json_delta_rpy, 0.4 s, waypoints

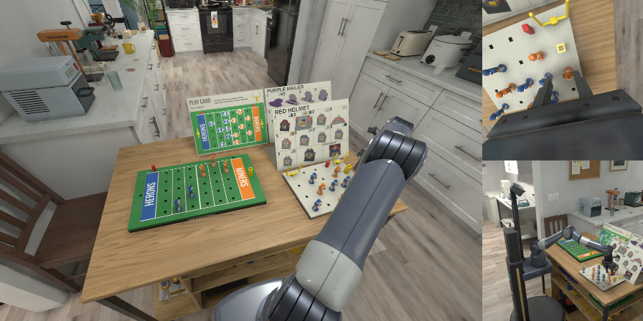R 470 -515 121, 18 1 -98, 7 -100 0, 44. Base. Head -14 44. Camera 21 131 726, 70 -18 -69, -25 -97 0

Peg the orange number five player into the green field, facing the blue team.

{"arm": {"position": {"x": -4.0, "y": -12.8, "z": -10.7}, "rotation": {"roll": 0.1, "pitch": 0.0, "yaw": 0.5}}}
